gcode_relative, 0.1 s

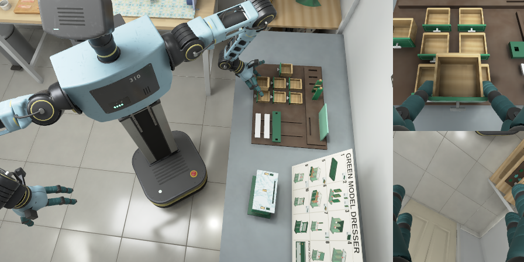R 314 -354 438, 0 0 -100, 0 100 0, 112, tips 19 -66 131, 19 66 131, -19 66 131, -19 -66 131. L 83 571 110, 43 63 -64, 82 -57 -1, 112, tips 19 92 115, 19 -92 115, -19 -36 133, -19 34 133. Base. Camera 673 15 1261, -40 13 -91, 46 88 -7

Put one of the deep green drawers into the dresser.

T2 G91 G1 X16.9 Y-15.9 Z0.2 A0.0 B0.0 C-0.4 S111.7
